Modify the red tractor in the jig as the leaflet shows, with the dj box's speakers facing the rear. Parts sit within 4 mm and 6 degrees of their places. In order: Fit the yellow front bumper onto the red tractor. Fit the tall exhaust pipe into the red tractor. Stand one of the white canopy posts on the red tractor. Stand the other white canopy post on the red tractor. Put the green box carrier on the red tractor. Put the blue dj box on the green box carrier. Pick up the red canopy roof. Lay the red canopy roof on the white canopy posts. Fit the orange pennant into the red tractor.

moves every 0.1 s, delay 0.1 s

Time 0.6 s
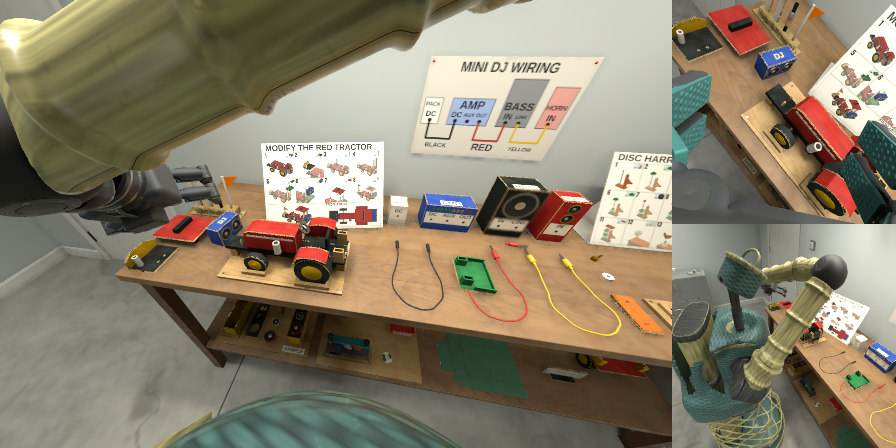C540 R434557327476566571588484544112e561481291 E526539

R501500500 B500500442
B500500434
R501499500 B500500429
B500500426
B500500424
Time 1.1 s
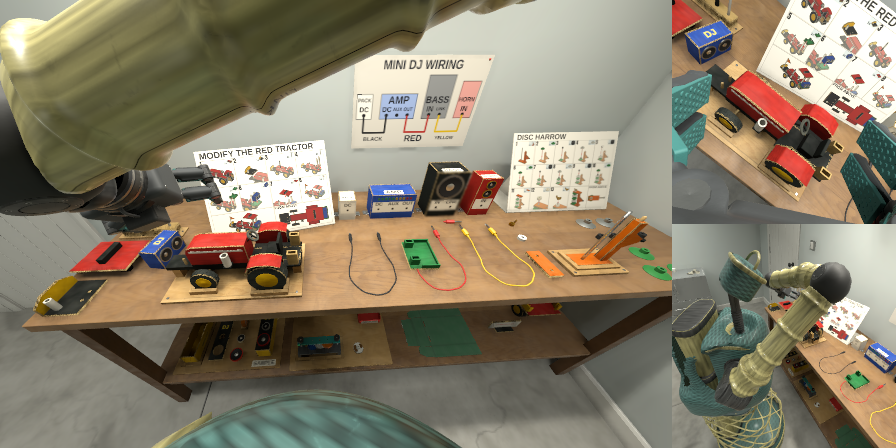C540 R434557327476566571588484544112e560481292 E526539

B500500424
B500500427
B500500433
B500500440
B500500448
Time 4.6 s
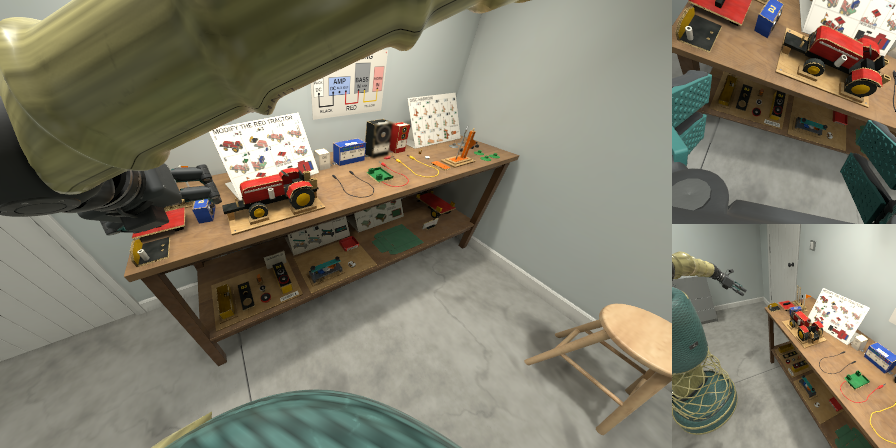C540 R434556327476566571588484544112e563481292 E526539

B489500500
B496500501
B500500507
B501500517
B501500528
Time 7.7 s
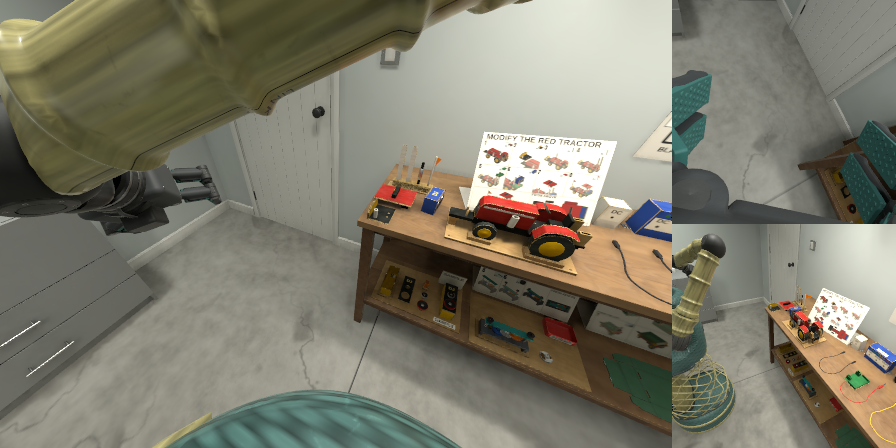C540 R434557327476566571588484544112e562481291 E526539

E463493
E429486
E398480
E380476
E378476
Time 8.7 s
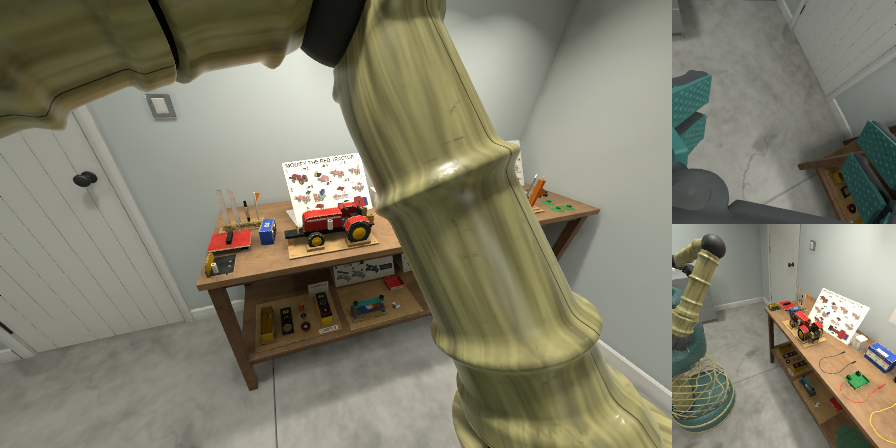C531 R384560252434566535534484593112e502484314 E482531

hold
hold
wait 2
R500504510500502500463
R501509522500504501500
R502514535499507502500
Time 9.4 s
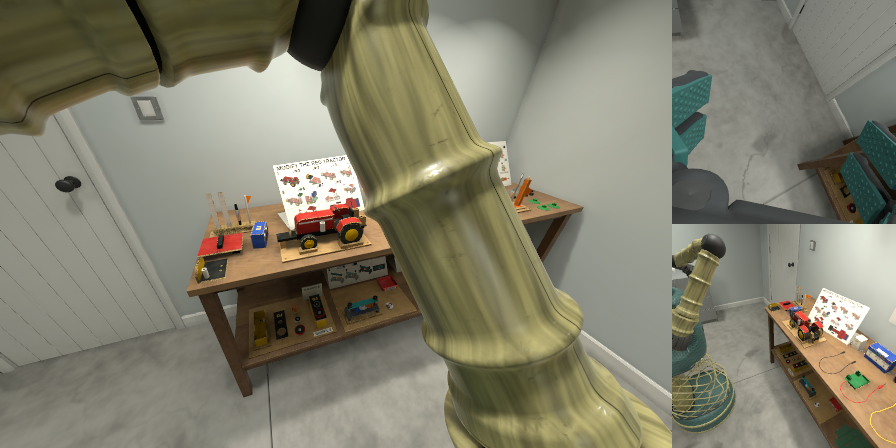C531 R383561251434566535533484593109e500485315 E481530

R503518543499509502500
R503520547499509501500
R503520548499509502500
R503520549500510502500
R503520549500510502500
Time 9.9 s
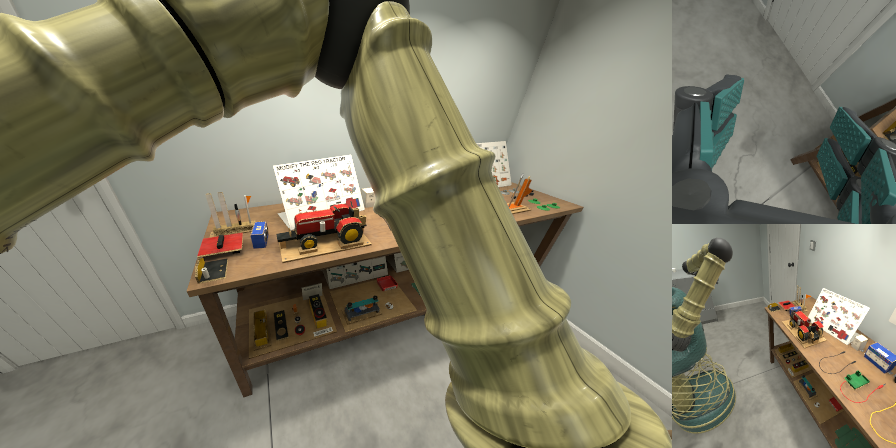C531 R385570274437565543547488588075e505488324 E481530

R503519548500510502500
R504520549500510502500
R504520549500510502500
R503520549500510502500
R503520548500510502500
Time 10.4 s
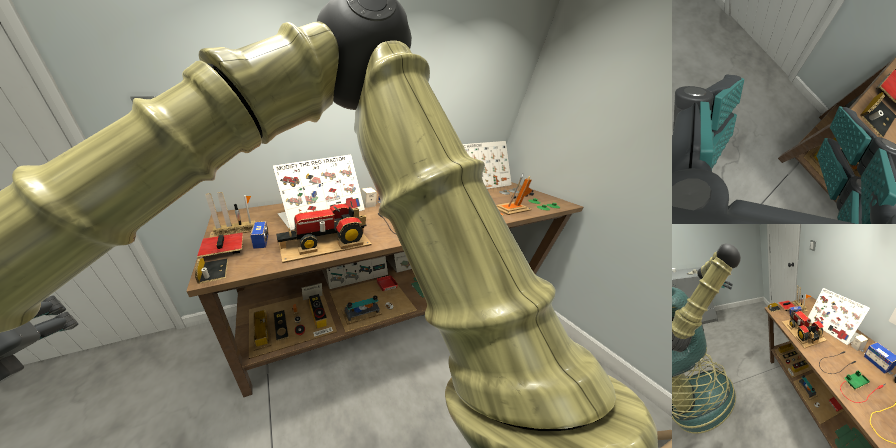C531 R386581301443563554562490577075e509494333 E481530

R503520548500509502500
R503520548500509502500
R503520549500510502500
R503520548500510502500
R503519548501510502500
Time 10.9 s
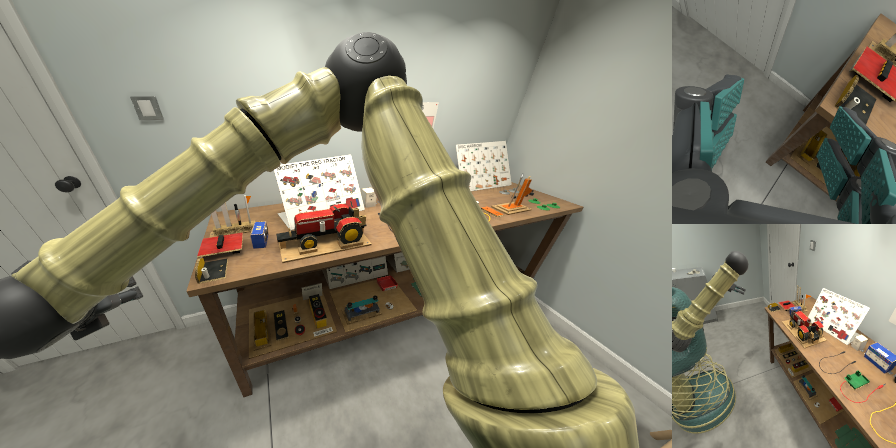C531 R388593328451561562576494565075e511502342 E481530

R504520548501510502500
R503520548501509502500
R503520548500509502500
R503520548500510502500
R503519548501510502500
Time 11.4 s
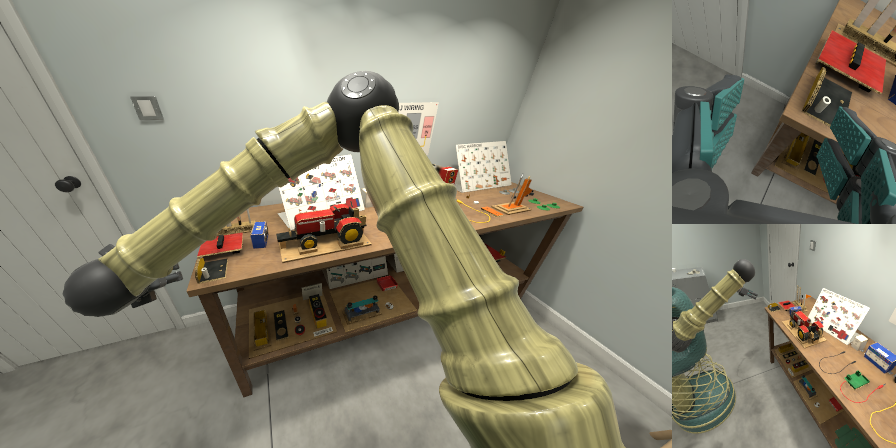C531 R390604354461559571586496551075e512512350 E481530

R503519548501509502500
R503519547501509502500
R503518543501508502500
R502514533501506502500
R501509522501505501500
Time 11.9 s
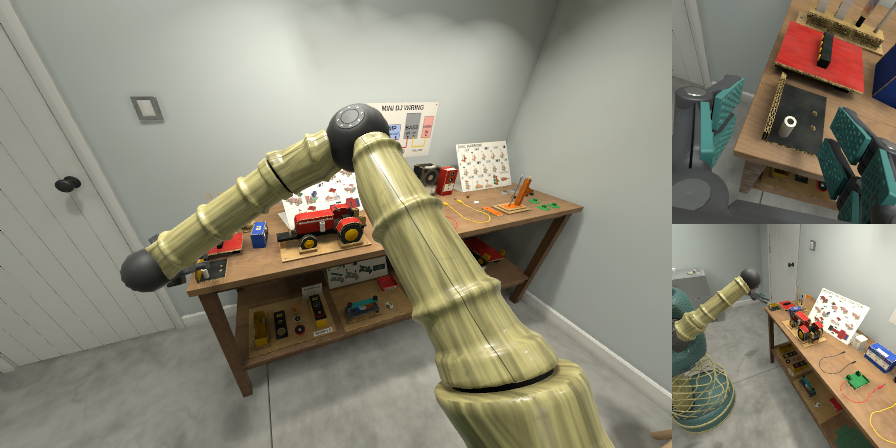C531 R391614380472557577594499535075e511523356 E481530

R500503511
hold
hold
hold
hold
hold
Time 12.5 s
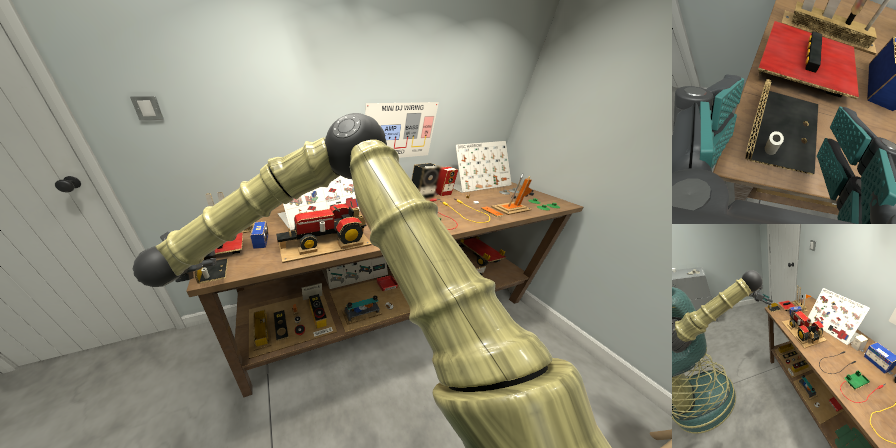C531 R392617387475556579595500531075e510525358 E481530

R498508501500500501477
R495517503501499501500
R494523504
R495523504
R497520503
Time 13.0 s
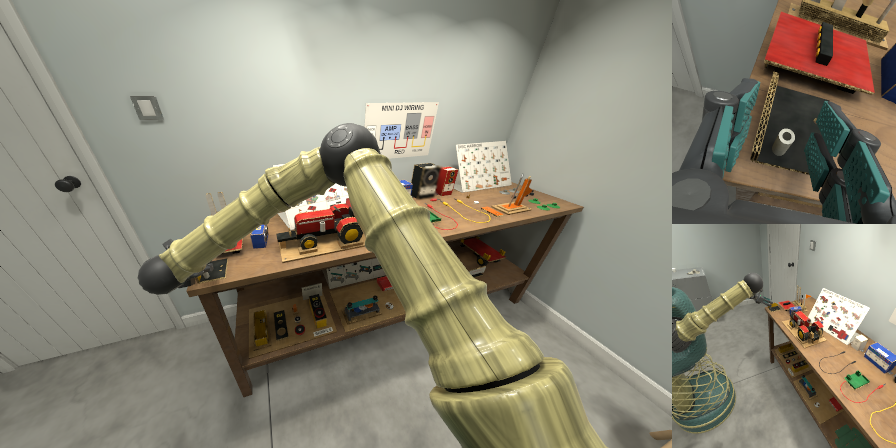C531 R390624388474556579595500531052e508530359 E481530

R498516503
R500509502
R500503500
hold
R500500499500500500480
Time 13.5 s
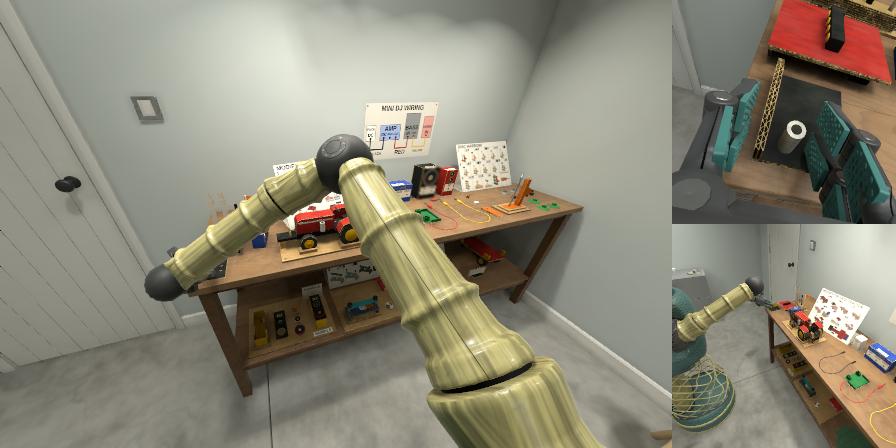C531 R389630389474555579595500532052e506534360 E481530

R500500500
hold
hold
R500498500
R500488500
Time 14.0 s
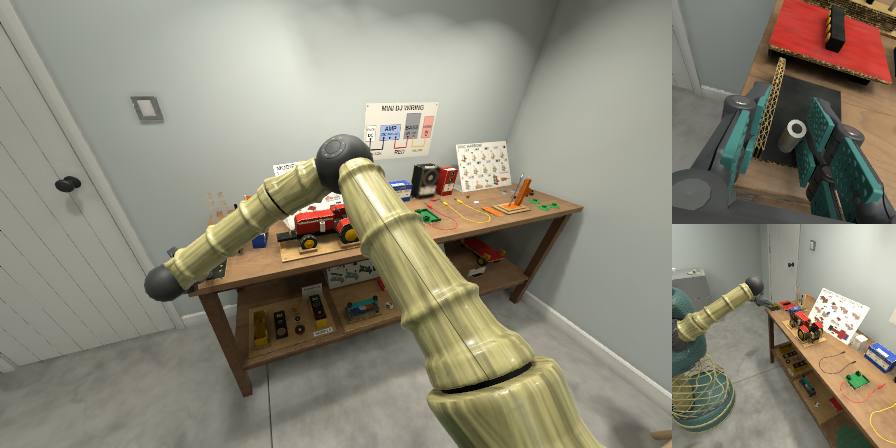C531 R389630389474555579595500532034e506535360 E481530

R500477500
R500473499
R500477499e506484494
R500486500
hold
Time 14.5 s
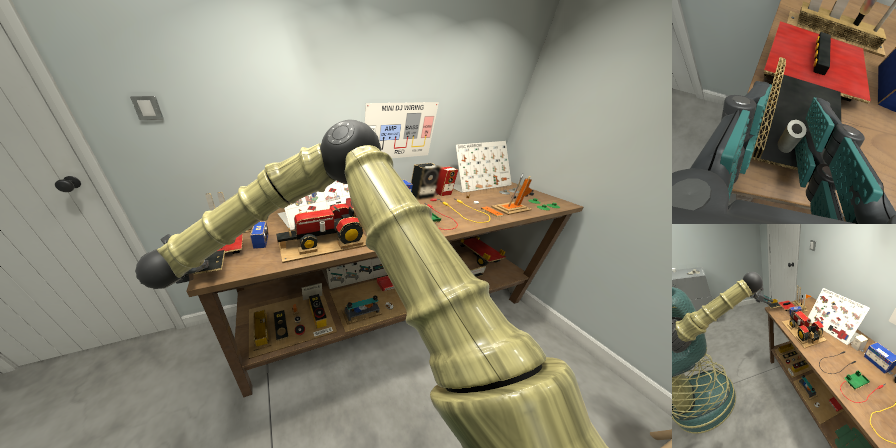C531 R389619389473556579595500532034e508528358 E481530

hold
hold
R509496503
R520491507
R531486512
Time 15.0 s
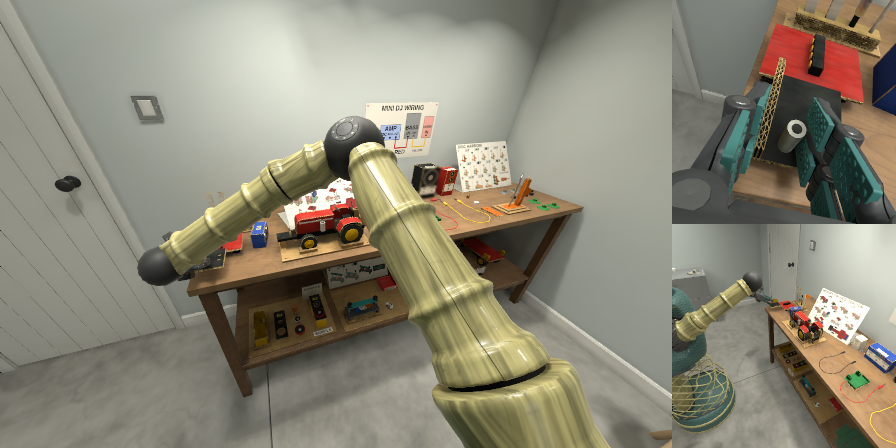C531 R392617390474555579595500531034e510527358 E481530

R538485514
R541484516
R543483516500500499500
R542484516
R540485515
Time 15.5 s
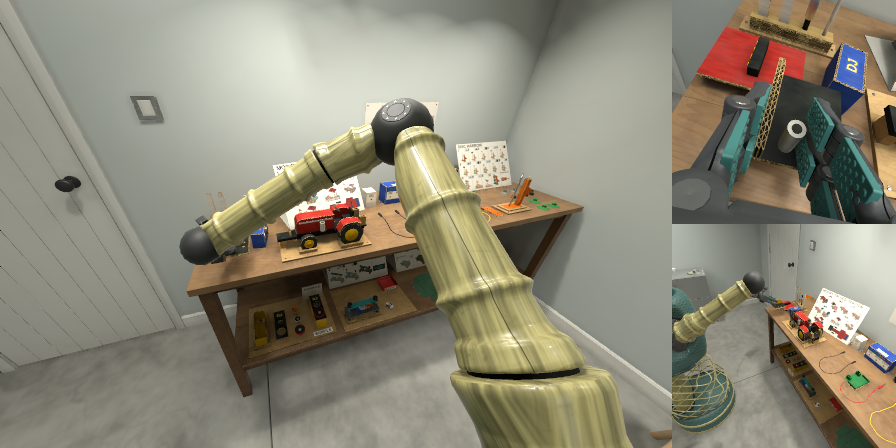C531 R413609398474555579595500532034e532520360 E481530

R536487513
R532488512
R527490510499501499500
R523492509
R518496507
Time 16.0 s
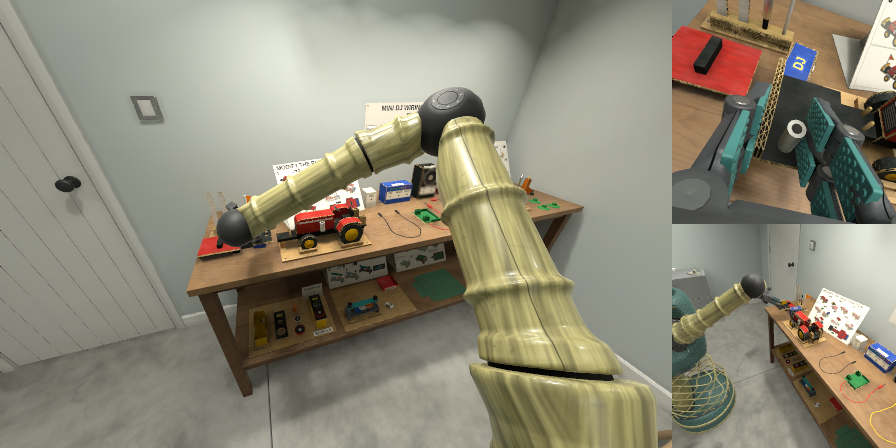C531 R431602405474556579595499531034e552516360 E481530

R515501505
R510508504
R505512502
R500509500
R499503500
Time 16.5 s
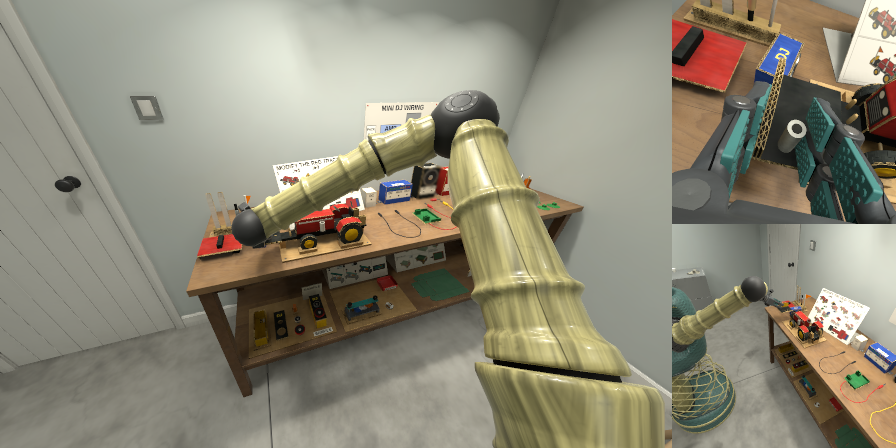C531 R437605407475557579595499531034e559517360 E481530

hold
hold
R504501509e504499500
R509501519
R514502526500499500500
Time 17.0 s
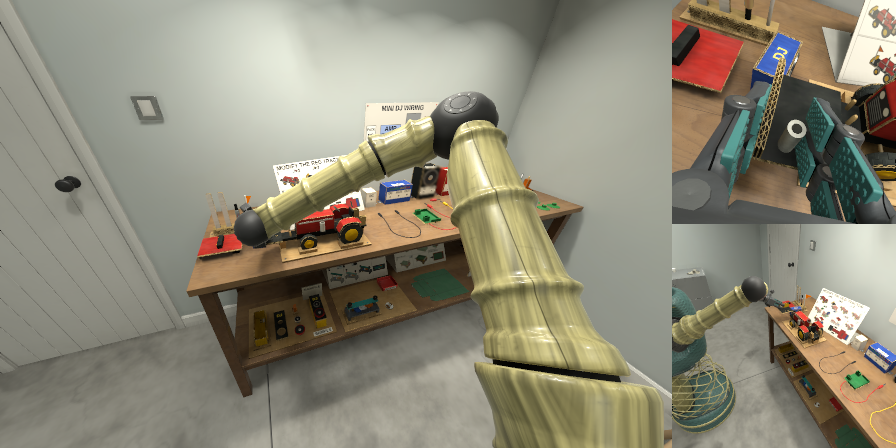C531 R438606410475556579595499531034e559517361 E481530

R515503529
R513501526
R510501520
R507502514
R505504510
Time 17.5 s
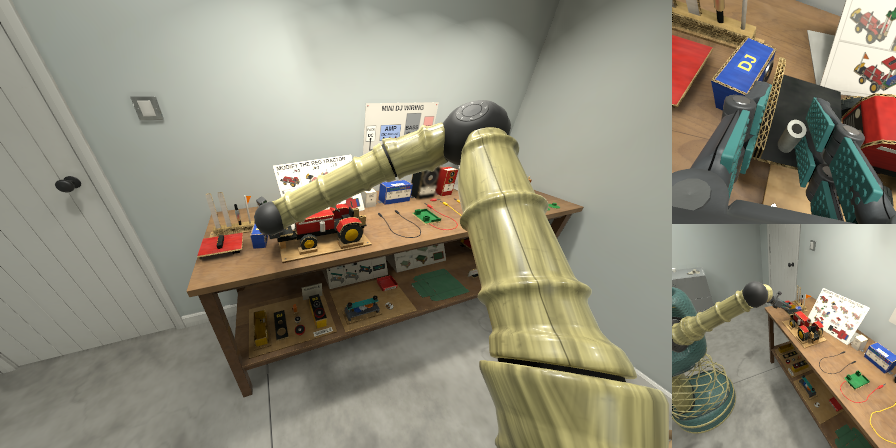C531 R444607423474557578595499532034e566521362 E481530

R504503505
hold
hold
hold
R498500500
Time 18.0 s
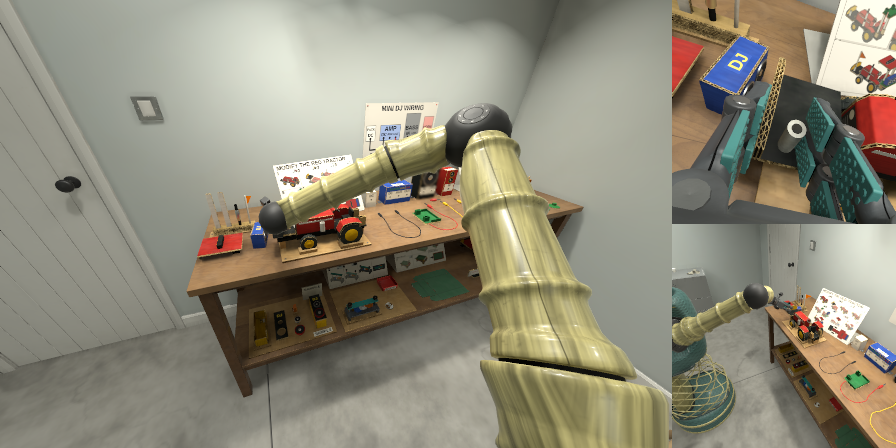C531 R446608425474557578595499532034e567522363 E481530

hold
hold
R500502499
R500506500
R499508500
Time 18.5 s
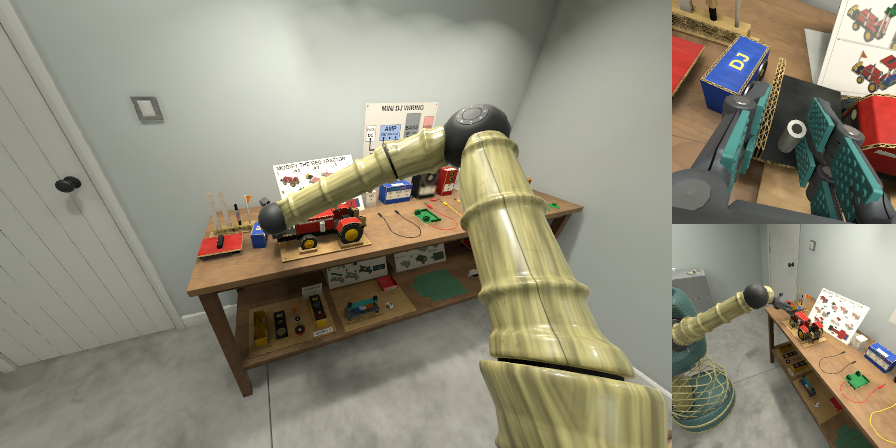C531 R445609425474557578595499532034e567522363 E481530

R499506500
hold
R500501499
hold
hold
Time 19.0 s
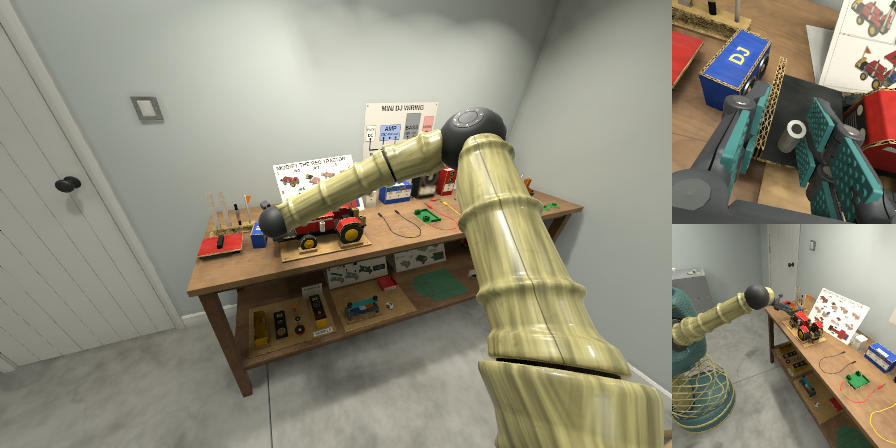C531 R445611425474556578595499532034e566523364 E481530

R500503500500499500500
R500507500
R500509500
R500508500499500500500
R500505500
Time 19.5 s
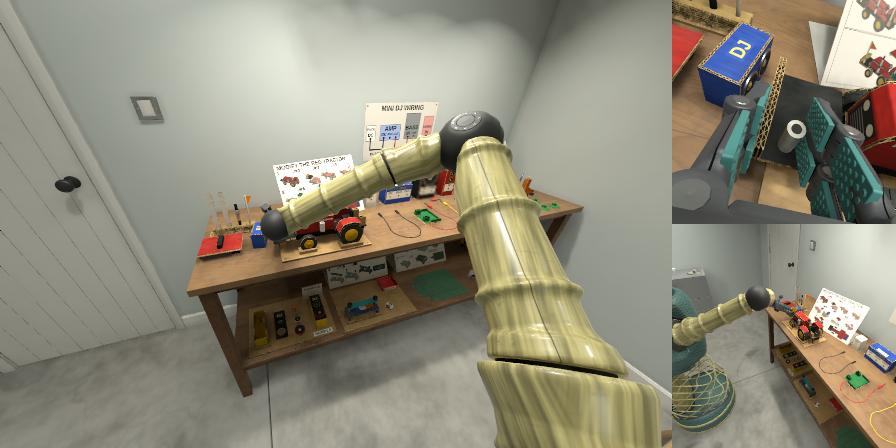C531 R445614425474557578595499533034e566525364 E481530

hold
hold
hold
R500499499500500500518
hold
hold
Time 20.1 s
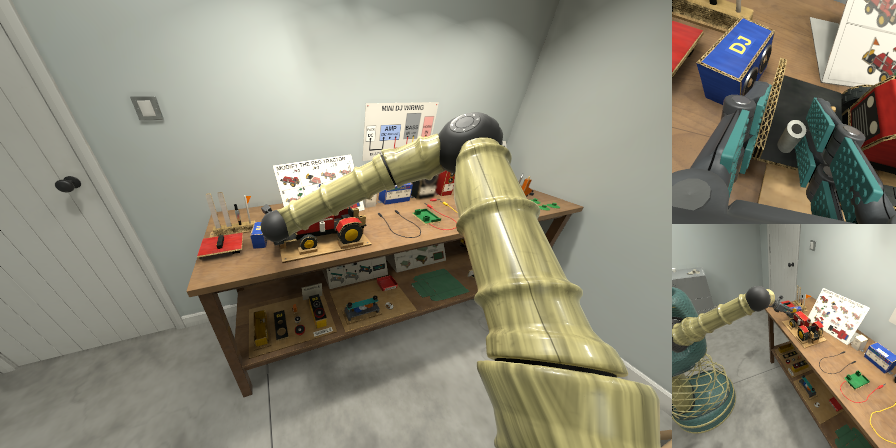C531 R445615425474557578595500533040e566526365 E481530

hold
hold
hold
R500490498
R500478496
R495469497
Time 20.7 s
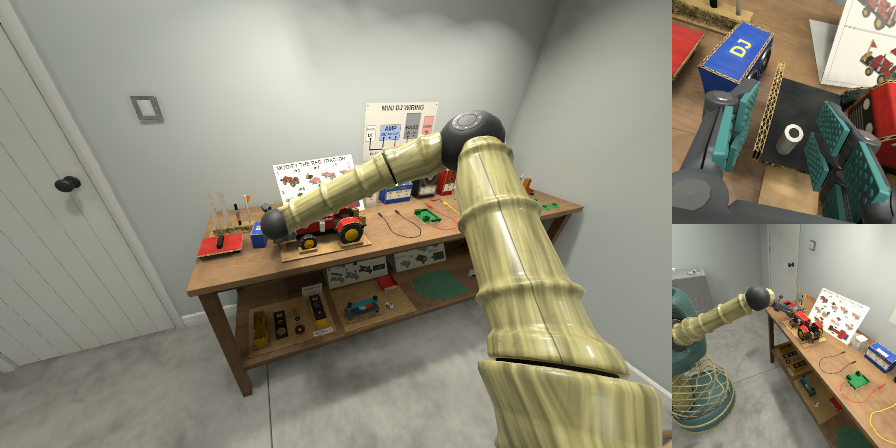C531 R446612424474557578595499533052e567525364 E481530

R487468502500499501488
R474477513501499500500
R464487524
R458497528501499500500
R457502528501499501500
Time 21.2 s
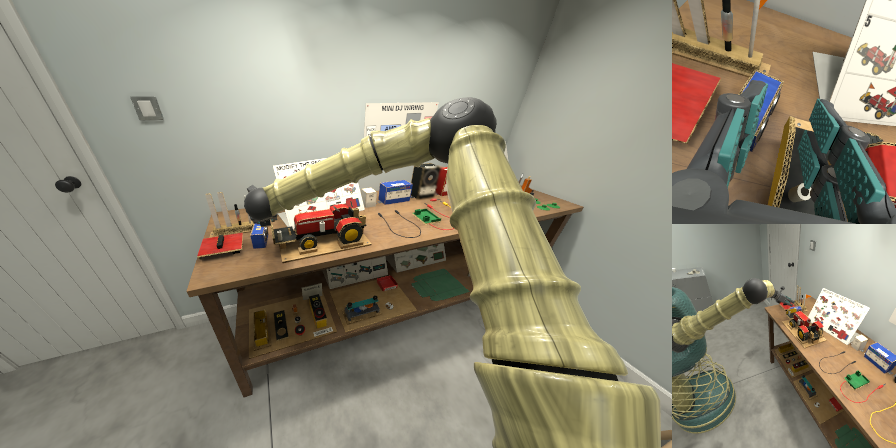C531 R433600431473557578594499534040e559519362 E481530

R459507527
R459512527502499501500
R458515526
R460516524502499501500
R465514521
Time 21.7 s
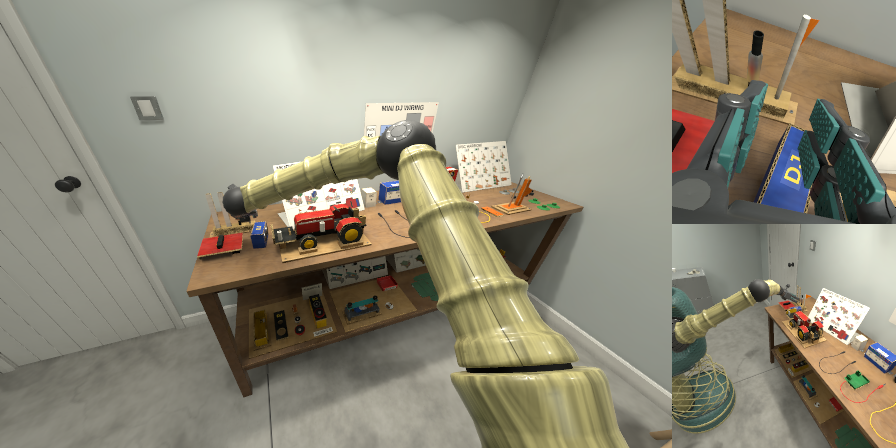C531 R410606446471555578594500535040e537529366 E481530

R471512518501499501500
R479508514
R485506510501499501500
R492503505
hold
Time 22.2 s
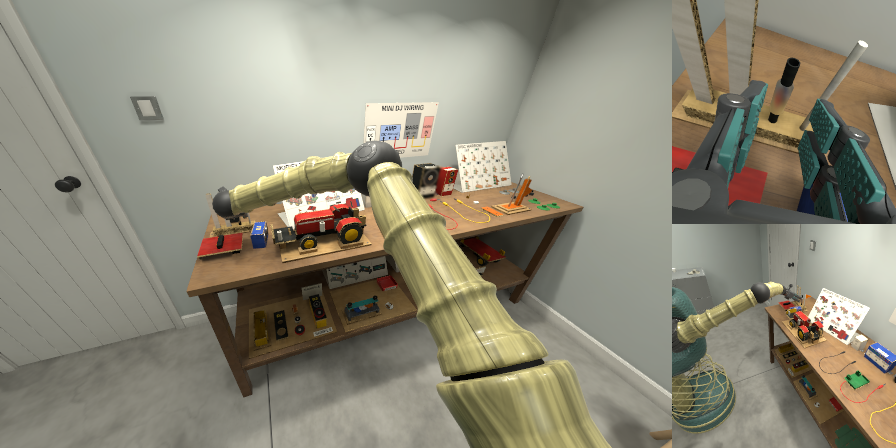C531 R398611454470554578593500536040e522539368 E481530

hold
R500500499
R499502500500500500494
R497508506
R494515514501500500500
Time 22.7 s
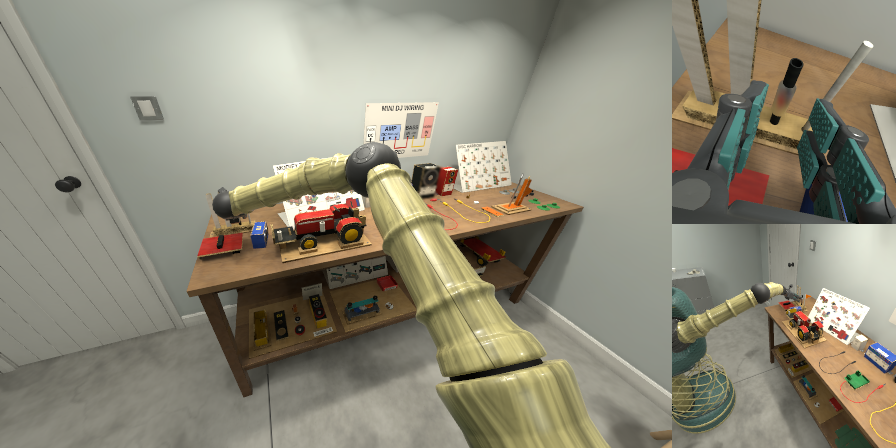C531 R398611454470554579593500536034e521540368 E481530

R492518520
R491516522501500500500
R493509521
R494505517
R497501510
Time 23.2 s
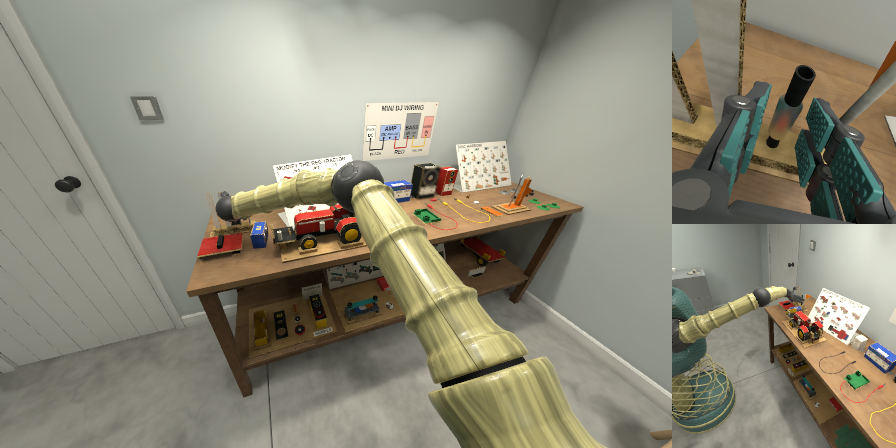C531 R393619465470553579593500536034e514549369 E481530

R498500502
hold
R499499499500500500481
hold
hold
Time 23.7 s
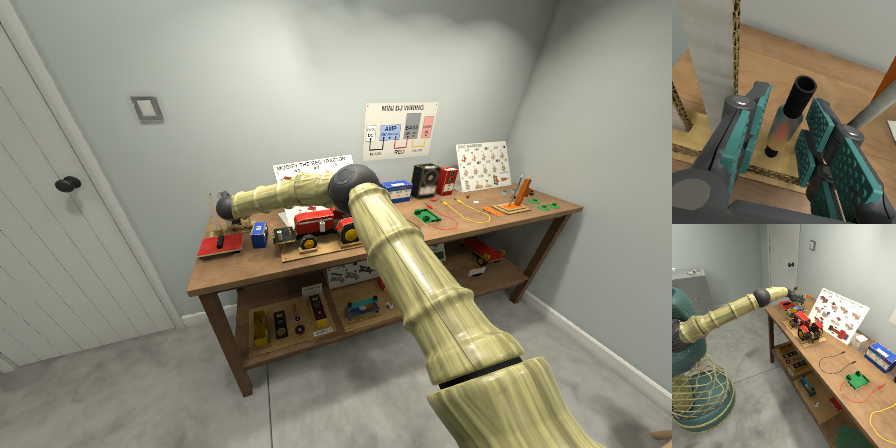C531 R392619467470553579593500536031e512551369 E481530

hold
R500499500
R500492500
R500483500500500500497
R500474499
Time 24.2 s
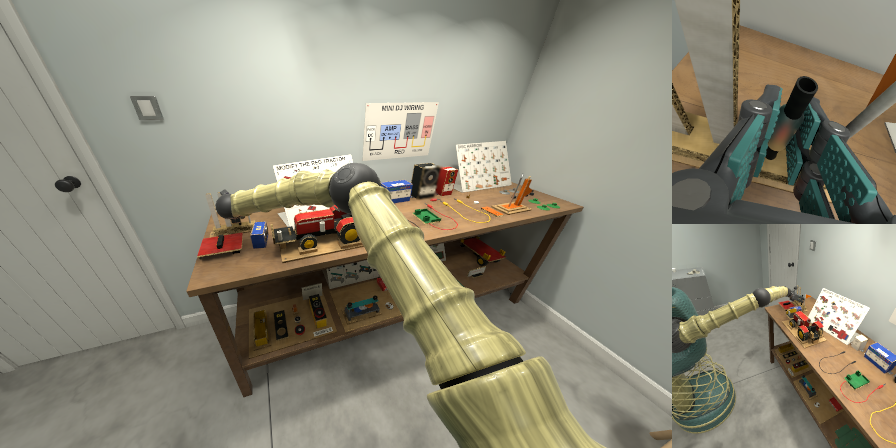C531 R392617467470553579593500536017e512550369 E481530

R500472499
R500476500
R500482500
R500491500
hold
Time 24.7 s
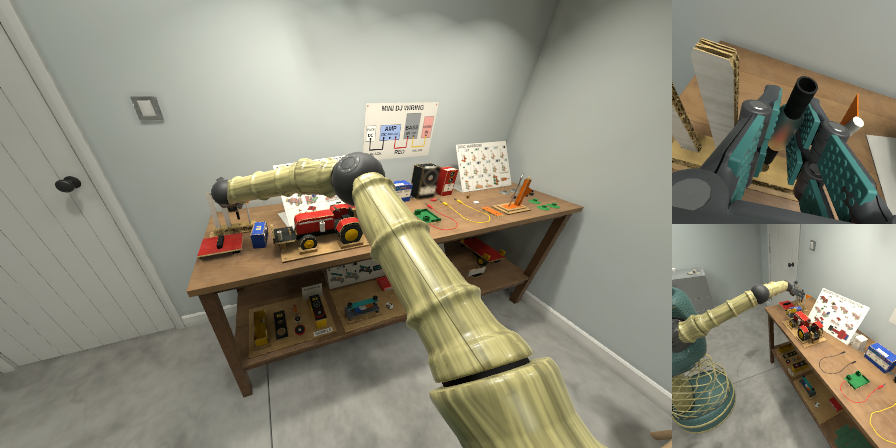C531 R392605466470553579593500536017e514544367 E481530

hold
hold
R504498490
R510496479e514480497
R522491474e525474498
R532488474
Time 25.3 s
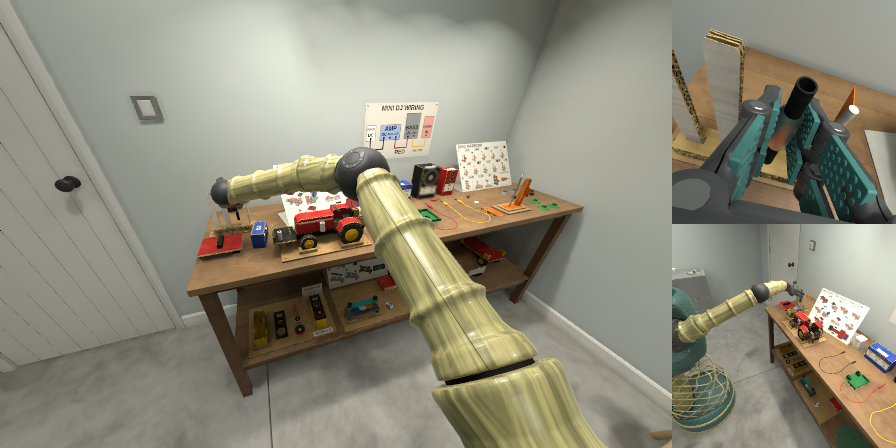C531 R395604462470553579593500536017e517540366 E481530

R542486480
R546484486
R548483488500501499500
R548483488
R548483489499501500500
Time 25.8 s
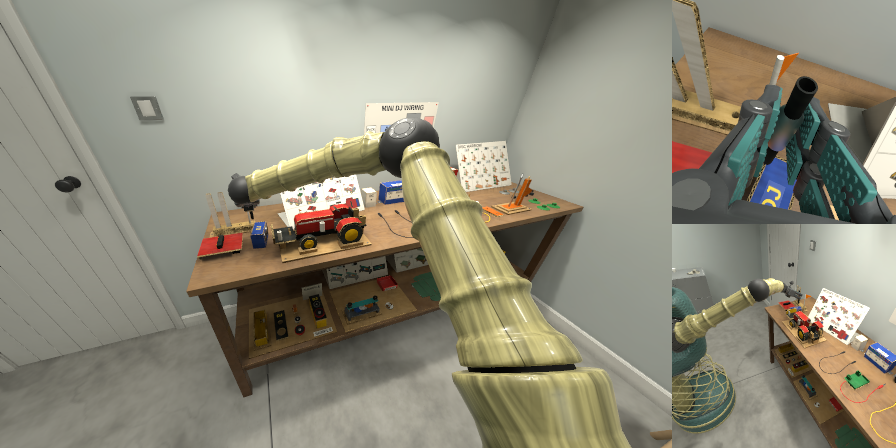C531 R417596452470552580594499535017e540527365 E481530

R548483489499501500500
R549483489499501499500
R549483488499501499500
R549483488
R548484488
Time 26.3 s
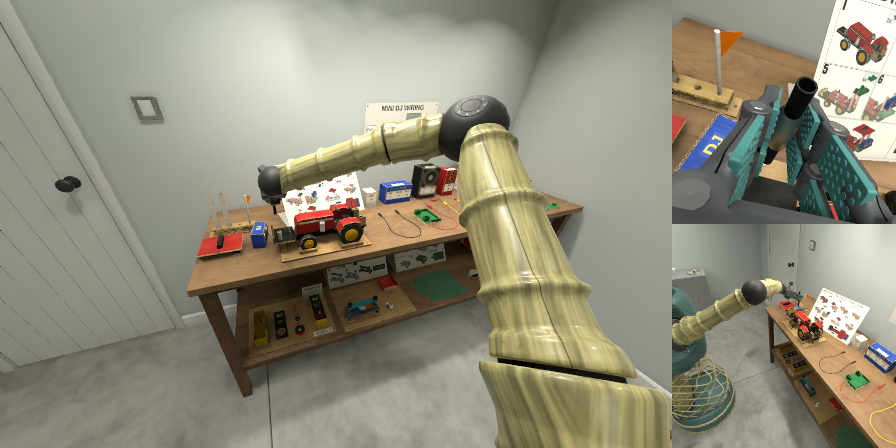C531 R443587446471553580594499534017e567518360 E481530

R547487488499501499500
R547490488
R545494489500501500500
R542498490500501500500
R536502492
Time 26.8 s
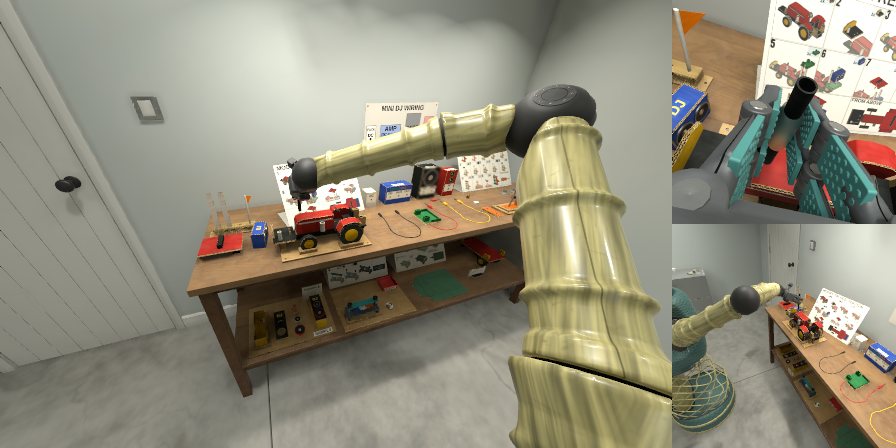C531 R469581439472553580594499533017e592515352 E481530

R530506493499501499500
R524510494
R520512495
R513516497
R507517499
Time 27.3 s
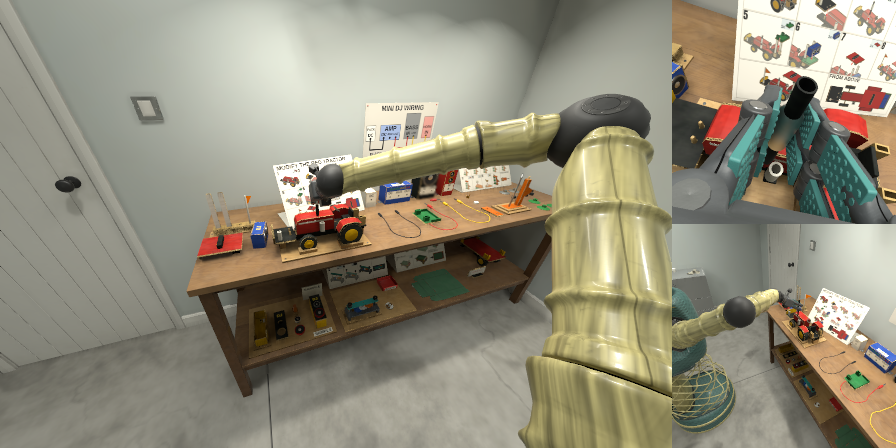C531 R484585436473553580595499532017e607519347 E481530

R502512499
R499504499
hold
R499499500
hold
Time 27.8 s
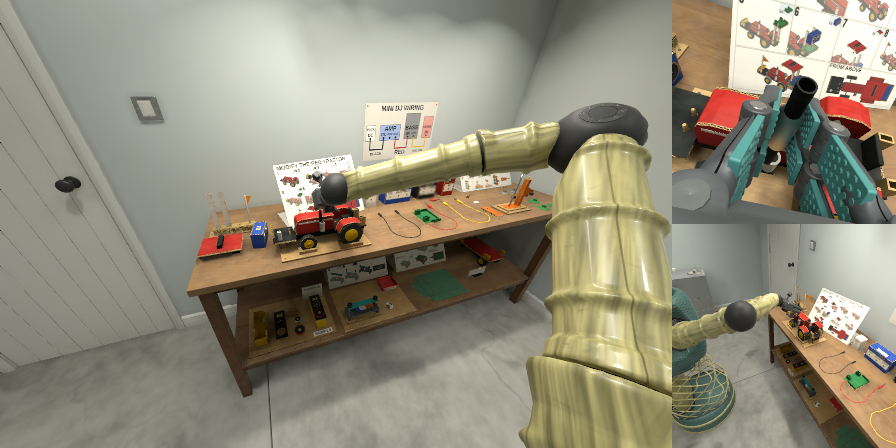C531 R486590435473554580595499532017e608521348 E481530

hold
R502501505
R504503509501500500500
R503506507
R501507502
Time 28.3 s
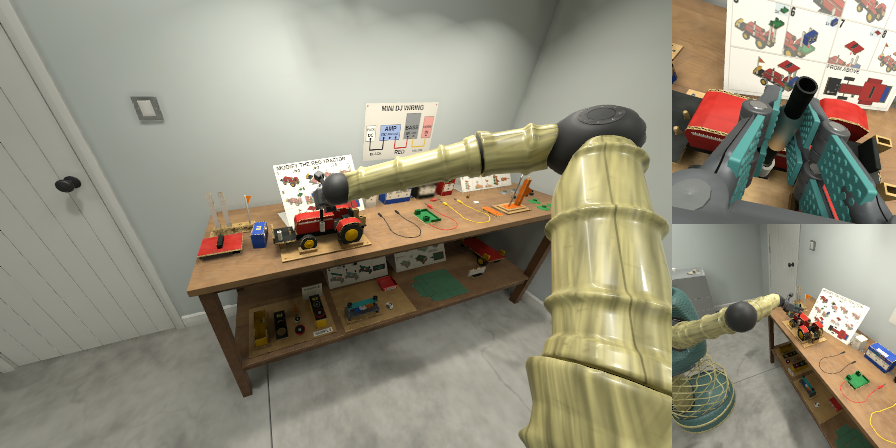C531 R487591438474553581595499532017e609522349 E481530

R500507500
R499507499
R500505499
R500502500
hold
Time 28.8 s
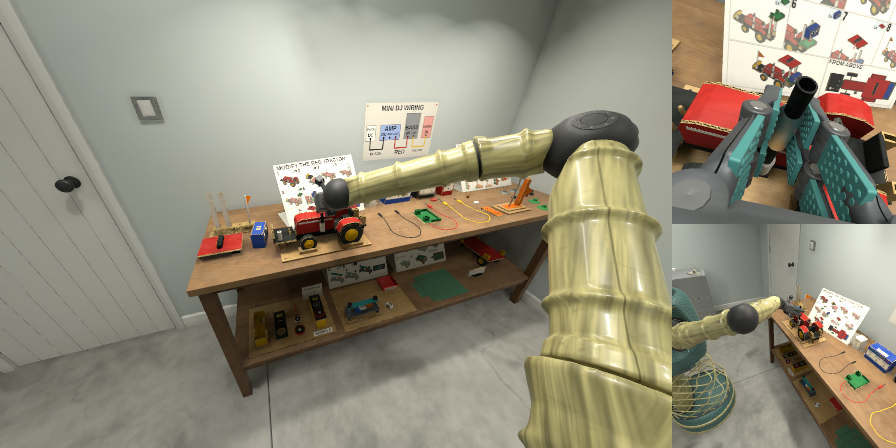C531 R487594438473553581595499532017e609524350 E481530

hold
hold
R499507500
R500515500
R500518500
R500515500
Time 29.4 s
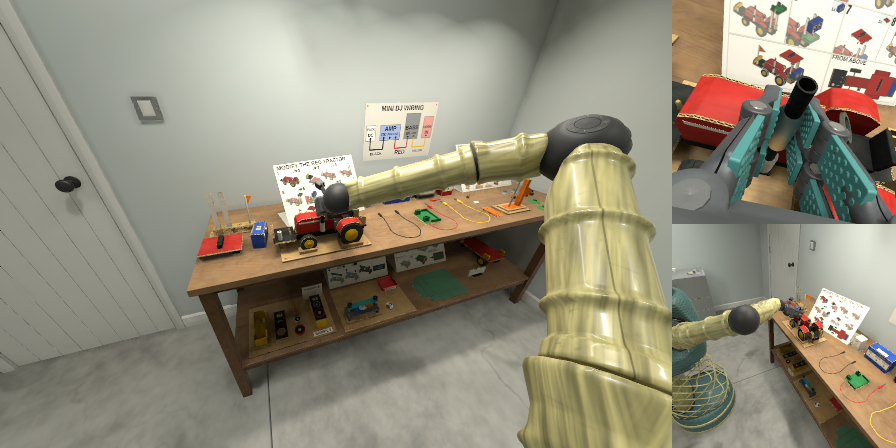C531 R488598438474553580595499532017e609525351 E481530

R500508500
hold
R499500499
hold
hold
